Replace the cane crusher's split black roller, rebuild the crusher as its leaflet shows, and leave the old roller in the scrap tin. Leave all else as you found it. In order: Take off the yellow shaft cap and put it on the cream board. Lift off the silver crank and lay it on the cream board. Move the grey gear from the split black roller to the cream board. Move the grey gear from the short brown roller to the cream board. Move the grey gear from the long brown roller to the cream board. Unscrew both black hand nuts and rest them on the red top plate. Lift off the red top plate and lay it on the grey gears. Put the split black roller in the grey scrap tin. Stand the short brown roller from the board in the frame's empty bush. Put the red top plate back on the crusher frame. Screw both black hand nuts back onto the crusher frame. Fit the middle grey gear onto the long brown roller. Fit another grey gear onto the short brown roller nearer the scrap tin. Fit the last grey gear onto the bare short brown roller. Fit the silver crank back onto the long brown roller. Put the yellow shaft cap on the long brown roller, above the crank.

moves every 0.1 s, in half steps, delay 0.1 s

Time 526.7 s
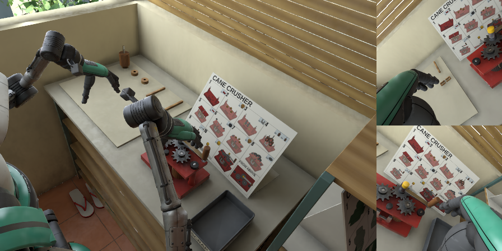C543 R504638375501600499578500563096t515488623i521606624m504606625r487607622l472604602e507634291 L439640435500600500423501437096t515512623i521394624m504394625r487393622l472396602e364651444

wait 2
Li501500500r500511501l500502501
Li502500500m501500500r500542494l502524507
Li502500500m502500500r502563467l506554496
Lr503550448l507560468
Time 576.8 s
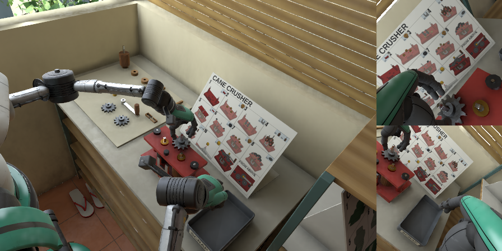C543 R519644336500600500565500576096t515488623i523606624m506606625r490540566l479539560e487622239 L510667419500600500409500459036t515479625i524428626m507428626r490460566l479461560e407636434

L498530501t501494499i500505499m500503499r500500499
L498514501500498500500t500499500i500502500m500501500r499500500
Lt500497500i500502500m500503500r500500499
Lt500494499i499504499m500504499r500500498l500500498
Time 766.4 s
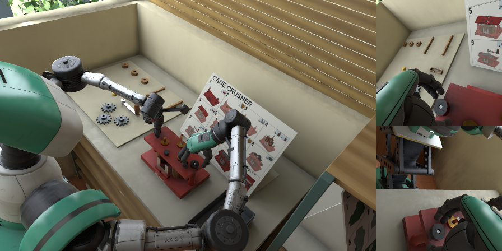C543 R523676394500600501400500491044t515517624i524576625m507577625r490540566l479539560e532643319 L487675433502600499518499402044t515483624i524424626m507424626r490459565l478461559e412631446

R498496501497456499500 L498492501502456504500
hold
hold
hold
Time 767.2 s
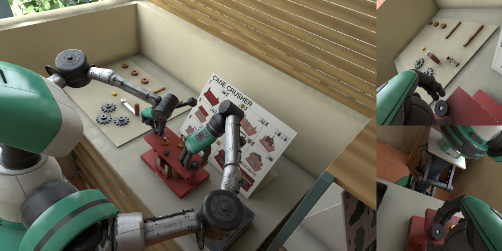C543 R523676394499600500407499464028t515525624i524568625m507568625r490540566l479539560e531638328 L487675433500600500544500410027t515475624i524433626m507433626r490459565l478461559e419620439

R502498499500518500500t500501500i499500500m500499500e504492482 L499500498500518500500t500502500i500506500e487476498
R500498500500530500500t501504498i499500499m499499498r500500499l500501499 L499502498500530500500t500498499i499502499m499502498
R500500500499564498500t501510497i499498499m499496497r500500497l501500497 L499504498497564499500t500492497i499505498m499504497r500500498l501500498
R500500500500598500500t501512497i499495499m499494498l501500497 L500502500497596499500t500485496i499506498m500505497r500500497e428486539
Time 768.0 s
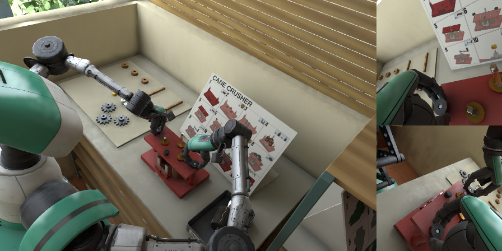C543 R523676394500600499423501563022t515529623i523566625m506566625r490540561l479539555e533638301 L488675433500600500443500418021t516473624i524437625m506436625r490459561l479461556e396616449

R502498499502616499500r500500497l500500498 L496500502499616498500r500500497l500500498e409530526
R502498499502612499500m500495498l500501498 L496500502497612499500
R502498499502606499500t501509498i499494498r500501498l500501498 L498500501497606499500t499487497r500499497l500499498
R502498499502602499500 L499500503496598497500
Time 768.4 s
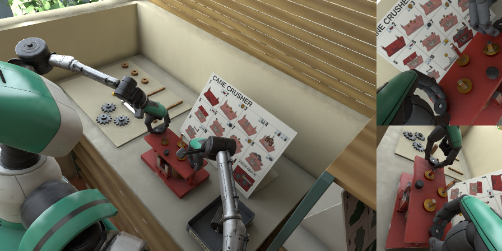C543 R523676394499600499481501598022t515529623i523566625m506566625r490540558l479540552e531637290 L487675433499600500404499473021t516472624i524436625m506435625r490460559l479460554e384621453

R502498499501598497500 L499500503498596496500
R502498499499598498500t500509498r499501499l500501499e506486524 L501500502499598498500t499488497r500499499l500499498e515562508
R500498500500600500500 L502500504497600499500
R501498502500608500500 L502500504496606500500
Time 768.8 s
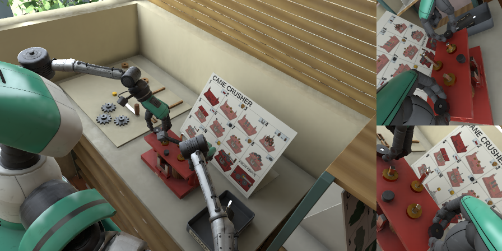C543 R523676394499600500555501584022t515529624i524566625m506566624r490541557l478541551e531635291 L487675433500600501412500548021t516472624i524437625m506436625r490458557l478459551e384633455

R501500502500616500500m500496499r500502499e513480597 L501498502498614501500t498488497r499499499
R503500501499620498500 L503498501498620501500
R501500502497614499500t501512497i499493499m500495499e500470614 L503498501497616499500
R501500502497578499500 L503498501497578499500
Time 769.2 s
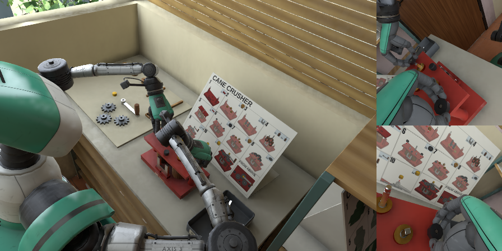C543 R523676394499600501598500519021t513528624i523565625m506563624r490543556l478541551e533631311 L487675433501600500473500596021t516473624i524437625m506436625r490457556l478459551e402638451

R501500502497534499500t504513497 L503498501498534501500
hold
hold
hold
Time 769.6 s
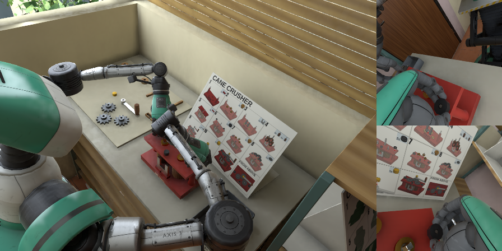C543 R523676394501600500600499504021t513528624i523564625m506563624r490543556l478541551e532630316 L487675433501600499488501599021t516473624i524437625m506436625r490457556l478459551e406638449

Rt503508498i500497499m500499499 Lt498493498i499504499m500504499
R501500502501494502500t500501500i500499500m500499500 L504498500501494502500t500499500i500501500m500501500
R501500502501482502500t500499500i500501500m500501500 L504498500501482502500t500501500i500499500m500499500
R501500502499464503500t500499500i500502500m500502500 L502498499500464500500t500501500i500498500m500498500
R500502500499432503500t500499500i500503500m500503500e501500434 L500500500498430501500t499502500i500498500m500498500
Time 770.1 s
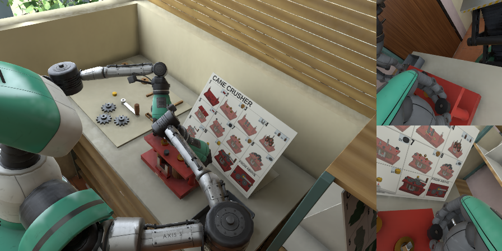C543 R523676394500600500600500508023t512526624i523565625m506564624r490543556l478541551e532630314 L488675433500600500483500599024t517474624i524435626m506435626r490457556l478459551e406638449

R499500498501400502500t500498500i500503500m500503500 L498500501498400501500t499502500i500498500m500497500
R498498496500384500500t501493499i500508500m500509500r500499502l500499502 L496500502500384500500t499507500i500491500m500492500r500502502l500501502e401480523
R498500496500380500500t502491500i500508500m500509501r500498506l500498505 L497498499500382500500t499507500i499489499m500491500r500502506l501502505
R499500498503386501500t502494500m500507501r500499504l500499504 L499498498500388500500i499492500r500500505
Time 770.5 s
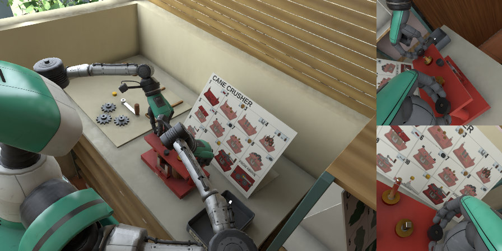C543 R523676394500600498571501571035t513521624i523572625m506571624r490542557l478541552e532632294 L487675433500600500423500564035t516479624i524428626m506428626r490459557l478459552e386635455

R502498499504394503500t501498500i500503500 L499500498500394500500i500498500r500500503
R502498499502398504500t501501500m500502500r500498504l501500502 L499500498500398500500r500500502l500500502e480456497
R500498500502400504500 L499500498500400500500r500500502e503470496
R500500500504398503500 L500498500500398500500r500500502l500500502
